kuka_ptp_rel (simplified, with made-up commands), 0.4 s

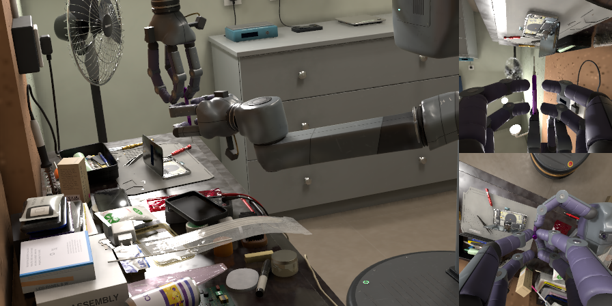R joints 92 6 -85 64 90 -98 -56, 726 53 210, -3 -3 -100, -40 92 -1, 2, tips 22 -11 175, 22 10 175, -22 13 175, -22 -12 175. L joints 34 48 -53 89 -32 35 -7, 708 42 158, 39 -91 -13, 92 39 0, 18, tips 22 19 157, 22 -18 155, -22 -18 156, -22 18 156. Torso joints 558. Camera 992 1533 564, -23 -92 -32, -96 27 -8

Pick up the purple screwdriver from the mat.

R: PTP_REL {A1 0.02, A2 0.00, A3 0.00, A4 0.07, A5 0.00, A6 -0.01, A7 0.06}
R: GRIP(0.0)
L: PTP_REL {A1 -1.79, A2 2.50, A3 1.59, A4 1.69, A5 0.90, A6 0.90, A7 -0.75}
L: GRIP(19.8)
